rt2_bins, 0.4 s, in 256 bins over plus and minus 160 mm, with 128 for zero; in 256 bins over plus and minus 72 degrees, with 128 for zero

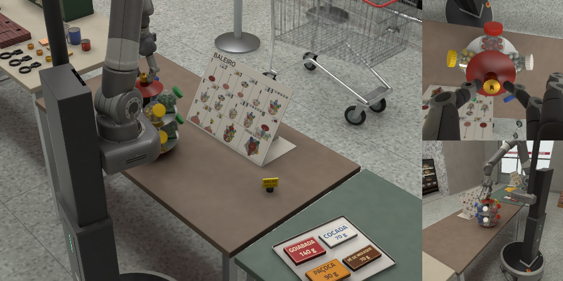R 289 364 333, -1 3 -100, -30 95 3, 45, tips 0 -35 176, 30 119 162, 0 33 179, -30 124 157. Base. Camera -460 -1587 1493, 38 72 -58, 88 -47 -1

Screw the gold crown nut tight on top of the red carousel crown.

0 128 127 129 128 128 205 179 128 128 128 128 128 128 128 128 128 128 128 128 128 128 128
